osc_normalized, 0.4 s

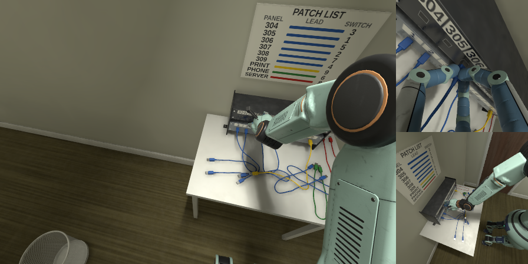R 613 58 177, 79 -6 -61, 18 -93 32, 3, tips 0 -13 145, 2 1 140, -10 9 146. Base. Camera 46 226 758, 61 13 -78, 21 -98 0

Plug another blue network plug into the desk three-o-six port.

[0.012, 0.004, -0.004, 0.000, 0.000, 0.000, 1.00, 0.000, 0.000, 0.000, 0.003, 0.000, 0.007, 0.000, 0.000, 0.000, 0.000, 0.000, 0.000]
